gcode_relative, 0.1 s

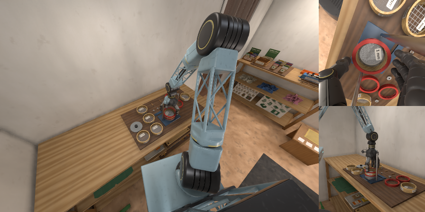R 595 -99 117, 0 0 -100, 72 69 0, 121, tips 0 -72 176, 30 71 178, 0 72 178, -30 72 179. Head -17 48. Camera 16 180 885, 64 -20 -74, -29 -96 0

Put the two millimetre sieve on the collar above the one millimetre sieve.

G91 G1 X0.1 Y0.0 Z11.0 A0.0 B0.0 C0.0 S126.5
